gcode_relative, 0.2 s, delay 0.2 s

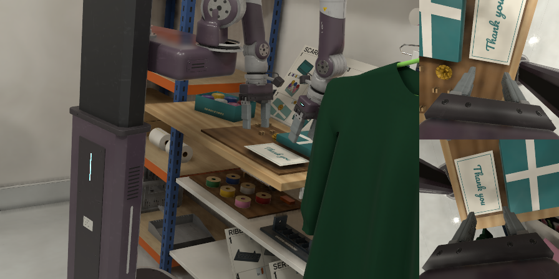R 233 -384 102, 8 28 -96, 97 -23 1, 60. L 255 -195 80, -4 -19 -98, -98 22 0, 60. Base. Camera -1110 -1280 568, 70 65 -30, 70 -71 10

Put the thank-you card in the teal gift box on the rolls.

T1 G91 G1 X-2.4 Y-3.9 Z-12.7 A-1.6 B0.5 C0.4 S60.0
T2 G91 G1 X-0.3 Y-0.6 Z-3.9
